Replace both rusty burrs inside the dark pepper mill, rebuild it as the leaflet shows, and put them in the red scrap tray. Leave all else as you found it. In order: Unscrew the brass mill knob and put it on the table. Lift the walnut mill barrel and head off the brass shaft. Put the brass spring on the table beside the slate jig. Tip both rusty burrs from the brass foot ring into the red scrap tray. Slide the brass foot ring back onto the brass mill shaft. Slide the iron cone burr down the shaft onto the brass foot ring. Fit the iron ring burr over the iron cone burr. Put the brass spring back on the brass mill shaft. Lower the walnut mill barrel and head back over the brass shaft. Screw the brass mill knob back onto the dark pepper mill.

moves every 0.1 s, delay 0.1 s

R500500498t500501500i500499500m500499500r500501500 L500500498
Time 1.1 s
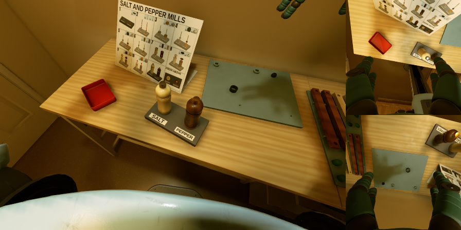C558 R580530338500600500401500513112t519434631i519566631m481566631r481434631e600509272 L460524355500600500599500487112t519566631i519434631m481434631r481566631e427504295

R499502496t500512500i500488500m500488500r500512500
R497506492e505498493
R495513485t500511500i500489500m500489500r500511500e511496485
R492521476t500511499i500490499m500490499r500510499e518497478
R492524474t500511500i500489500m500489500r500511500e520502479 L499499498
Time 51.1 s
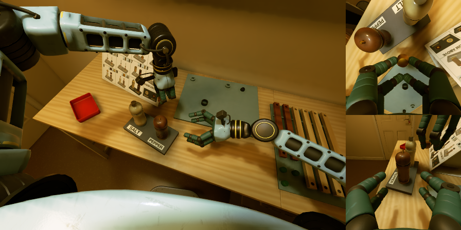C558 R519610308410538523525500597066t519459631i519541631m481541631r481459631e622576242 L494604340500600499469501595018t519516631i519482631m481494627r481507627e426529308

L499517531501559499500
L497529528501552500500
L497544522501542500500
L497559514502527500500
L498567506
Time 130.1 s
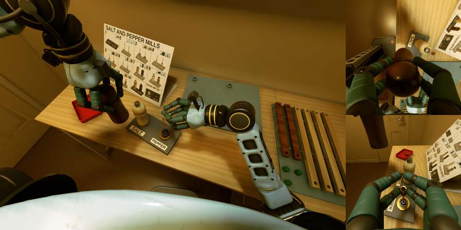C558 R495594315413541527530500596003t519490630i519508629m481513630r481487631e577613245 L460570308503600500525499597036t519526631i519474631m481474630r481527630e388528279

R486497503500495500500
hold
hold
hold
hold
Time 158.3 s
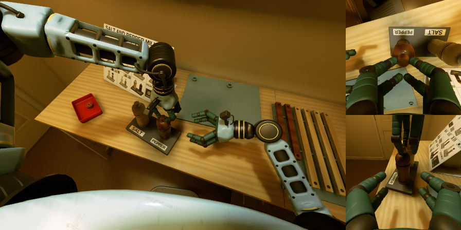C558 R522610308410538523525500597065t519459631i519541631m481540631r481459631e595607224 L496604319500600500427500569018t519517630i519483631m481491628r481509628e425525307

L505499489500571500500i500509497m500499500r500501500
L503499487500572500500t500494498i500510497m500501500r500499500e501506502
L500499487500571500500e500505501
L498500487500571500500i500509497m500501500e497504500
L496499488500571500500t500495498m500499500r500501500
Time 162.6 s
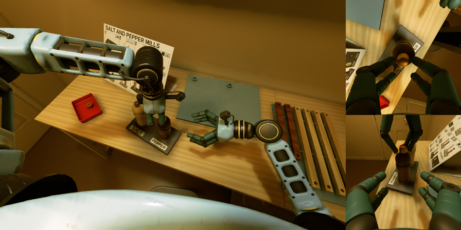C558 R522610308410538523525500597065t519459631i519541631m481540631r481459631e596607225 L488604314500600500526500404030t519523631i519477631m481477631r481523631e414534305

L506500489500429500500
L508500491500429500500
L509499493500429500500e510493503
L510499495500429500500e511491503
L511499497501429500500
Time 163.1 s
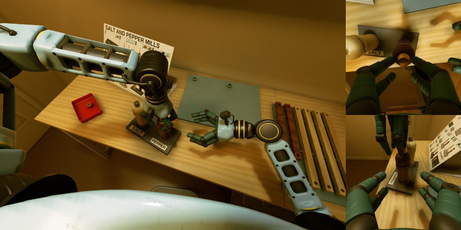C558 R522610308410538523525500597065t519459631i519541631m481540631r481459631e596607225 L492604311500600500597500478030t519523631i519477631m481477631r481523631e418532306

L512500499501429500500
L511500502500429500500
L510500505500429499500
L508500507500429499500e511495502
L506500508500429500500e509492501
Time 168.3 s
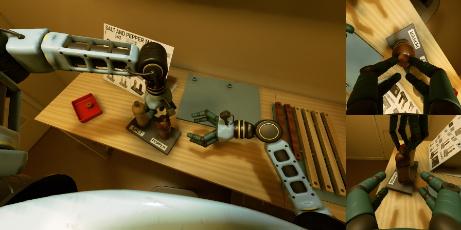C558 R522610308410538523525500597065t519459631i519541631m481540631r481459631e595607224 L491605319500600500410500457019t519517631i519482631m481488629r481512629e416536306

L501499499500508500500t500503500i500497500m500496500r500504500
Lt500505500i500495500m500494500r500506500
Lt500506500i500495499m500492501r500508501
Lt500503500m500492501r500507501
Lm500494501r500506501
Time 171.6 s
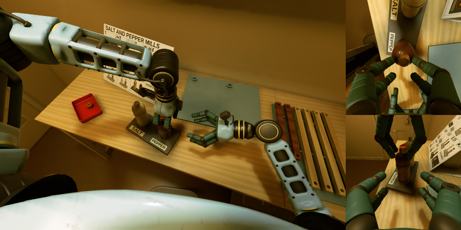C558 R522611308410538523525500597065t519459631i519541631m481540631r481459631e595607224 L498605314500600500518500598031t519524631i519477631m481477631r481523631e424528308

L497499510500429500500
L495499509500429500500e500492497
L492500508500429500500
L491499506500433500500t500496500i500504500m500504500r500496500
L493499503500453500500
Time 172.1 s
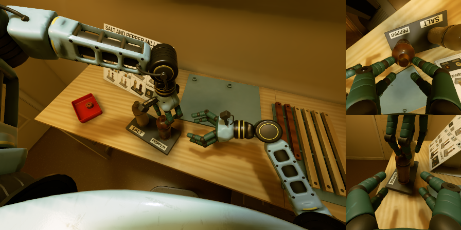C558 R522610308410538523525500597065t519459631i519541631m481540631r481459631e595607224 L496605319500600500422500562031t519523631i519477631m481477631r481523631e424525306

L496499501501476500500t500496500i500504500m500504500r500496500
Lt500496500i500504500m500504500r500496500
L499500499t500495499i500507498m500507498r500492498
Lt500488496i500518493m500518493r500482493
Lt500484493i500526488m500524489r500476489
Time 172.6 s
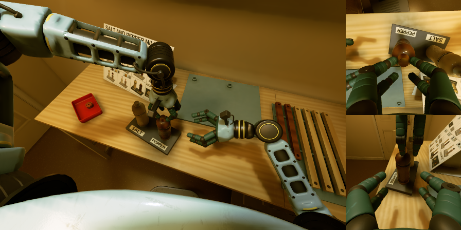C558 R522610308410538523525500597065t519459631i519541631m481540631r481459631e595607224 L495604320500600501406500535020t519518631i519482631m481485630r481515630e423525306

Lt500486494i500522490m500516492r500484492
Lt500487495i500520492m500508497r500492497
Lt500490497i500517494m500505499r500495499
Lt500491497i500515495m500503499r500497499
Lt500492498i500513496m500501500r500498500
L500499499500504500500t500494499i500510497m500499501r500501501
L503499497500524500500t500495499i500509497m500497501r500503501
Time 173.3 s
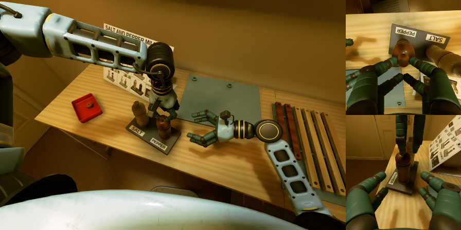C558 R522610308410538523525500597065t519459631i519541631m481540631r481459631e595607224 L495604320500600501407500536018t519517631i519483631m481493628r481507628e423525306

L506500495500547500500t500496499i500507498m500496501r500504501
L508500492500563500500t500497499i500505498m500495501r500505501
L507500490500569500500t500498499i500504499m500495501r500505501e505504503
L505500488500571500500m500496501r500504501e504506503
L503500488500571500500t500496499i500506498m500500501r500500501e501505502
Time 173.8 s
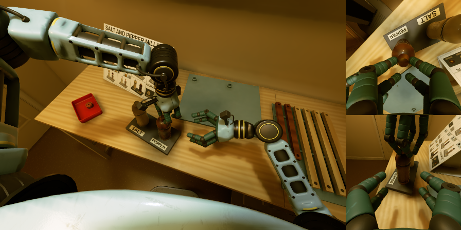C558 R522610308410538523525500597065t519459631i519541631m481540631r481459631e595607224 L497605317500600500457500590020t519518631i519482631m481488629r481512629e424527307

L500500487500571500500t500493498i500509497m500504499r500496499
L497500488500571500500t500492497i500512496m500507497r500493497
L495500488500571500500t500493498i500511497m500505498r500495498
L493499490500571500500t500494498i500509497m500502499r500498499
L490499491500571500500t500495499m500499501r500501501e491505498
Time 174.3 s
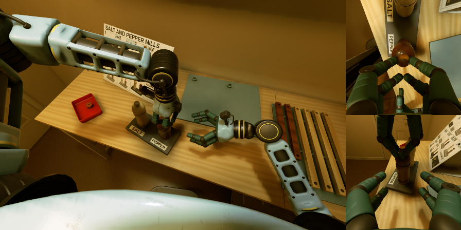C558 R522610308410538523525500597065t519459631i519541631m481540631r481459631e595607224 L497605312500600500560500580019t519517631i519483631m481492628r481508628e423530308

L489500493500571500500i500508498m500498501r500502501e489503497
L488500495500571500500t500496499i500507498m500497501r500503501
L488500498500571500500i500506498m500497501r500503501
L488500500500571500500t500497499i500505498m500497501r500503501
L488500503500571500500m500497501r500503501
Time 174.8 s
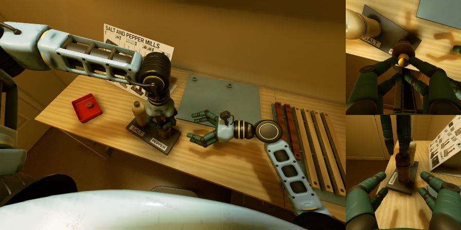C558 R522610308410538523525500597065t519459631i519541631m481540631r481459631e595607224 L492605311500600500597500475019t519518631i519482631m481489629r481511629e417533306

L490500505500571500500m500498501e491505497
L491500507501571500500t500496499i500506498m500500501r500501500e494503497
L493500509501571500500i500508498m500502500r500498500e496503498
L495499510500571500500t500495498r500498499e497504499
L498499511500571500500e499504500
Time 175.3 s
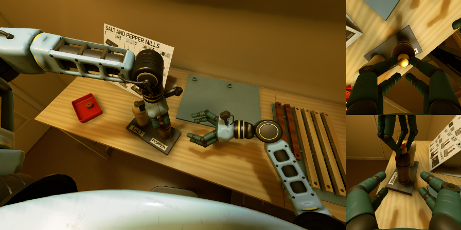C558 R522610308410538523525500597065t519459631i519541631m481540631r481459631e595607224 L488605314500600500534500406019t519518631i519482631m481488630r481512629e414534305

L501500510500571500500t500496499i500507498m500500499e503504502
L503500510500572500500i500506498r500501500e505504503
L505499509501572500500m500499500e508504504
L507499507501571500500i500507498e507504504
L509500505501567500500t500497499i500505498e509504505
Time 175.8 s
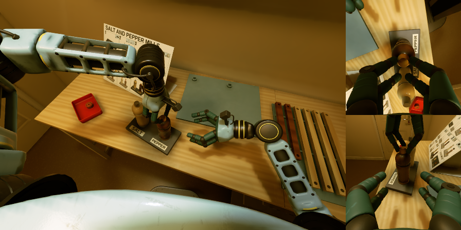C558 R522610308410538523525500597065t519459631i519541631m481540631r481459631e595607224 L490605319500600500425500434019t519518631i519482631m481489629r481511629e415536306

L506500503500547500500t500499500i500502500r500499500
L503500501500524500500t500501500i500499500r500501500
L501500499500508500500t500503500i500497500m500497500r500503500
Lt500505500i500495500m500495500r500506500
Lt500506500i500494500m500491501r500509501
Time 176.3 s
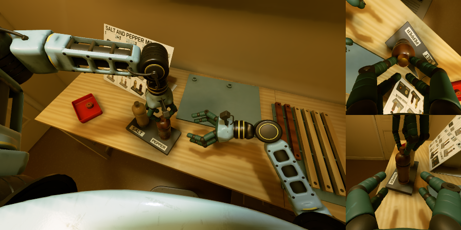C558 R522611308410538523525500597065t519459631i519541631m481540631r481459631e595607224 L492605320500600500405500470025t519521631i519479631m481486629r481514629e417537307

Lt500503500i500497500m500492501r500508502
Lm500493501r500506502
Lr500504501
Lm500497501
hold
hold
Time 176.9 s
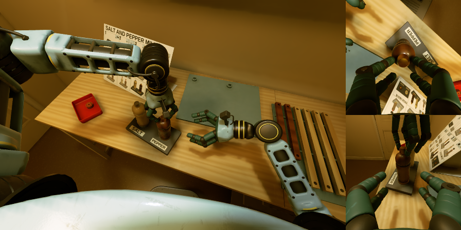C558 R522611308410538523525500597065t519459631i519541631m481540631r481459631e595607224 L492605320500600500405500470032t519524631i519476631m481477631r481523631e417537307

L496499498500476500500
L492499496500452500500r500501500
L490499493500435500500e491496495
L491500490500431500500e494496496
L494500489500430500500e496496497
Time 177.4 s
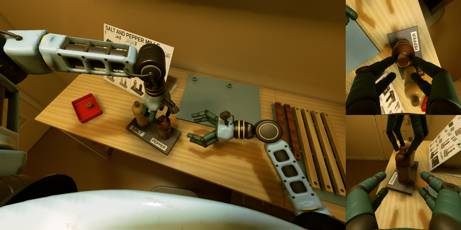C558 R522610308410538523525500597065t519459631i519541631m481540631r481459631e596607224 L489605318500600500443500418032t519524631i519476631m481477631r481524631e415536306

L496500488500429500500e498497498
L499499488500429500500e498494498
L501499487500429500500
L504499488500429500500
L506500489500429500500
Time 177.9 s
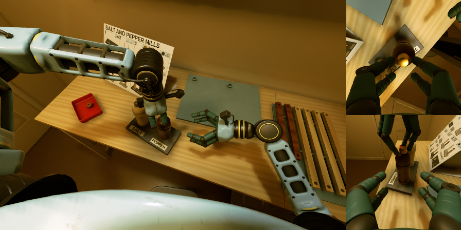C558 R522610308410538523525500597065t519459631i519541631m481540631r481459631e596607225 L489605314500600500535500407032t519524631i519476631m481477631r481524631e414534305

L508500491500429500500
L509500492500429500500e509493503
L510499494500429500500
L511499497500429500500
L512499500500429500500
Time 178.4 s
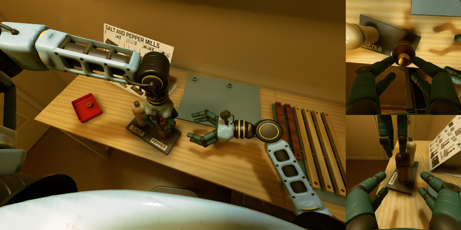C558 R522610308410538523525500597065t519459631i519541631m481540631r481459631e595607225 L493605310500600500600500498032t519524631i519476631m481477631r481524631e419532307

L511500502500429500500
L510500505501430500500e511493503
L508500506501430500500e511492502
L506499508501429500500e509493501
L505499509500429499500e508496501
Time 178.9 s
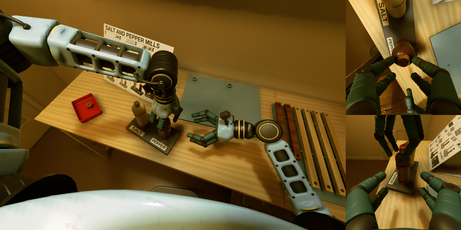C558 R522610308410538523525500597065t519459631i519541631m481540631r481459631e595607224 L497605313500600500549500587032t519524631i519476631m481477631r481524631e424529308

L502499510500429499500e504496500
L499500511500429500500e503494499
L497500510500429500500
L495499510500429500500
L492499508501430500500
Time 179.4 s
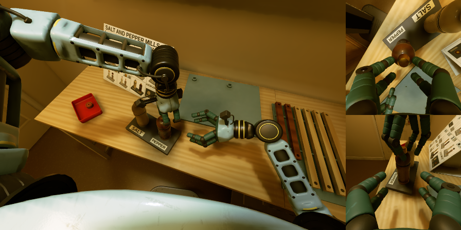C558 R522610308410538523525500597065t519459631i519541631m481540631r481459631e595607224 L497605318500600500446500584032t519524631i519476631m481477631r481524631e425527307

L491499506501434500500t500495500i500505500m500505500r500496500
L493500503500453500500
Lt500495500i500505500m500505500r500496500
L498500500500492500500t500496500i500504500m500504500r500496500
Lt500497499i500504499m500504499
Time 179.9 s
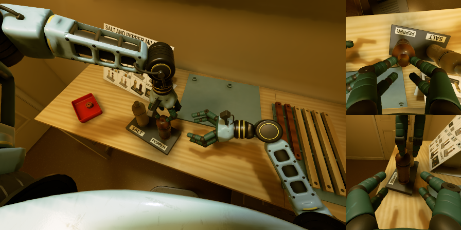C558 R522610308410538523525500597065t519459631i519541631m481540631r481459631e596607224 L495605320500600500407500537022t519519631i519481631m481482631r481519631e423526306

Lt500492497i500513495m500512496r500489496
Lt500488495i500520491m500518492r500483493
Lt500489496i500518493m500514494r500486494
Li500517494m500507497r500493497
Lt500491497i500515495m500501500r500498500
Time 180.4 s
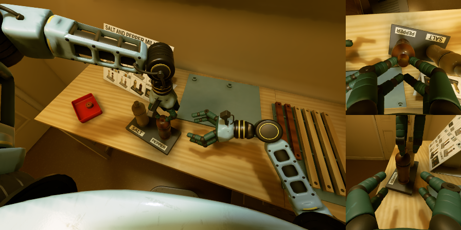C558 R522610308410538523525500597065t519459631i519541631m481540631r481459631e595607225 L495605320500600500407500537019t519517631i519482631m481494627r481508627e423526306

Lt500492498i500513496m500500501r500500501
Lt500493498i500512496m500499501r500501501
L500499498500504500500t500494498i500510497m500498501r500502501
L503499497500524500500t500495498i500509497m500497501r500503501
L507499495500547500500t500496499i500507498m500496501r500504501e505502503
L508499492500563500500m500496501r500504501e505503503
L507499490500569500500
L505500488500570500500i500508497m500499500r500501500
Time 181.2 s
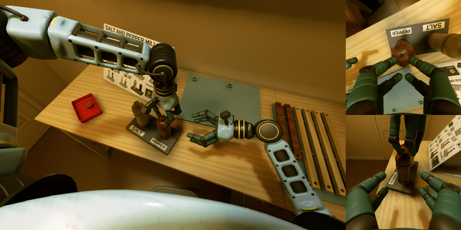C558 R522610308410538523525500597065t519459631i519541631m481540631r481459631e595607224 L497605318500600500440500580020t519518631i519482631m481490628r481512629e425527307

L502500487500571500500t499494498i500509497m500501500r500499500
L499499487500571500500i500510497m500502500r500498500
L497499487500571500500t500493498m500503499r500497499e496504500
L495499488500571500500e494503499
L493500490500570500500t500494498i500509497m500501500r500499500e493505499
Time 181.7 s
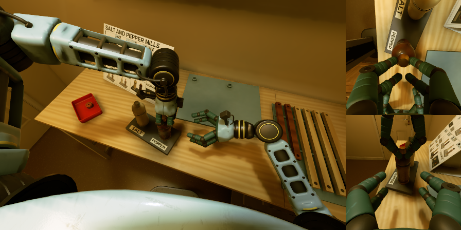C558 R522610308410538523525500597065t519459631i519541631m481540631r481459631e595607224 L497605314500600500533500595019t518518631i519482631m481491628r481511629e424529308

L491500491500570500500m500499500r500501500e490506498
L489499493500571500500t500495499i500508498m500498501r500502501e489505497
L488499496500571500500t500496499i500507498m500497501r500503501
L488499498500571500500
L488500500500571500500
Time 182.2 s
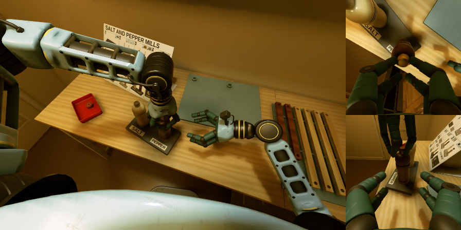C558 R522610308410538523525500597065t519459631i519541631m481540631r481459631e595607224 L493605311500600500600500506020t519518631i519482631m481490629r481512629e418532306

L488500503500571500500i500506498e489504496
L490500505500571500500
L491500507501571500500i500507498
L493500509501571500500
L495499510501571500500
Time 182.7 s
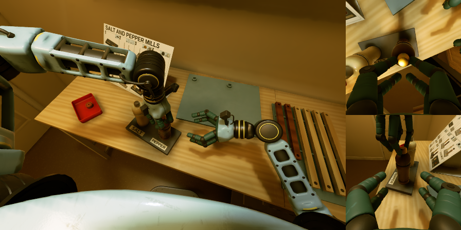C558 R522610308410538523525500597065t519459631i519541631m481540631r481459631e596607225 L489605313500600500552500415019t519517631i519482631m481489629r481513629e414535305

L498499511500571501500e501503501
L501499511500571501500e503501502
L504500510500571500500e506501503
L506500509500571500500
L508500507500571500500i500506498r500501500
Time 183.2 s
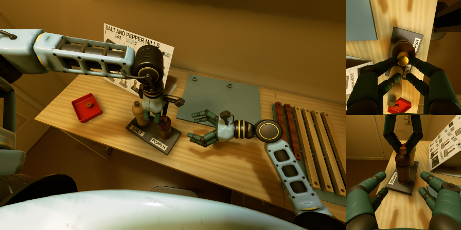C558 R522610308410538523525500597065t519459631i519541631m481540631r481459631e596607224 L489605318500600500450500413018t519517631i519483631m481489629r481513629e415536306

L509500504501567500500t500498499i500504498
L507500502500547500500t500499500i500501500r500501500
L504499499500525500500t500501500i500499500m500499500
Lt500503500i500497500m500496500r500503500
Lt500505500i500495500m500494500r500505500
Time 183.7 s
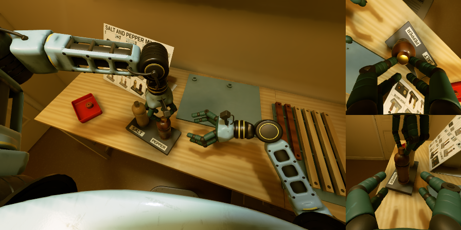C558 R522610308410538523525500597065t519459631i519541631m481540631r481459631e595607224 L491605320500600500405500470020t519518631i519481631m481488629r481514629e417537307

Lt500509500i500492500m500489501r500509501
Lt500506500i500494500m500490502r500509502
Lm500492502
Li500499500m500495501r500504501
hold
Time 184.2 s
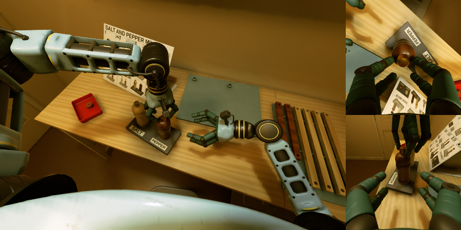C558 R522610308410538523525500597065t519459631i519541631m481540631r481459631e596607224 L492605320500600500404500470036t519526631i519474631m481477631r481523631e417537307

Lm500498500r500502500
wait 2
R504494498 L499492499
R509487496 L499481499t500506500i500494500m500494500r500506500
R517477494 L497464496500498500500t500512500i500488500m500488500r500512500e496483495
R522470493 L494452491501494500500e492476491
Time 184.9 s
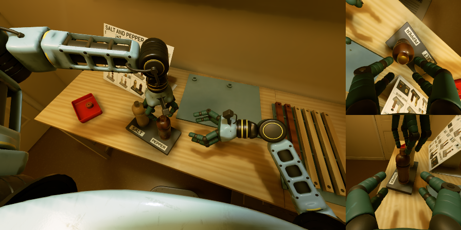C558 R525606307410538523525500597065t519459631i519541631m481540631r481459631e598606224 L491599319500600500405500470046t519531631i519470631m481470631r481530631e416535306

R522471493 L484452478500485500500m500492500
R516477494 L473459464500476500500
R509486496 L465466455499470500500
L464471453499468500500
L470478460499473501500
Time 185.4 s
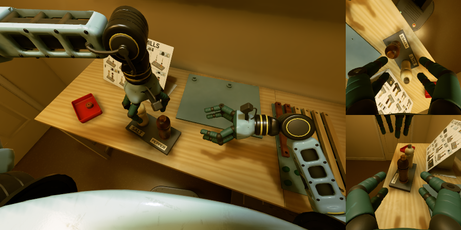C558 R531598305410538524525500597065t519459631i519541631m481540631r481459631e601603224 L482583308501600501417501444059t519538631i519462631m481462631r481538631e407528299

L478485471499480501500
L488492483499489501500
hold
R500500499
hold
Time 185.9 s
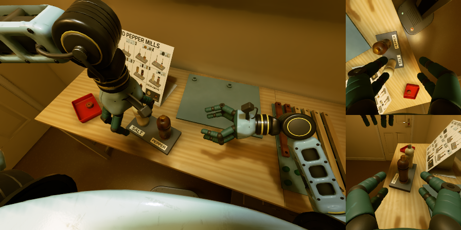C558 R531598306410538523525500597065t519459631i519541631m481540631r481459631e602603224 L475578298500600501432501427059t519538631i519462631m481462631r481538631e399527292

hold
hold
hold
hold
hold
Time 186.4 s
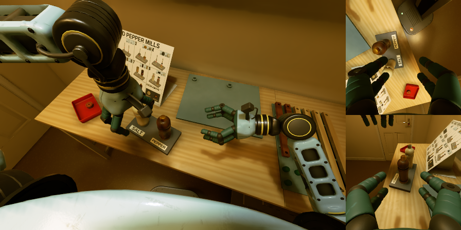C558 R531598305410538523525500597065t519459631i519541631m481540631r481459631e602603224 L475578298500600500432500427059t519538631i519462631m481462631r481538631e399527292

hold
hold
hold
hold
hold
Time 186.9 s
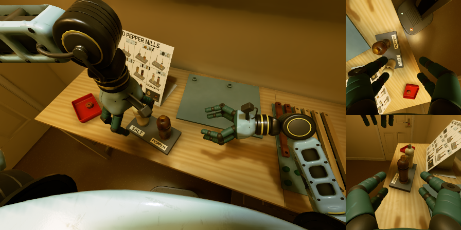C558 R531598305410538523525500597065t519459631i519541631m481540631r481459631e602603224 L475578298500600500432500427059t519538631i519462631m481462631r481538631e399527292

done
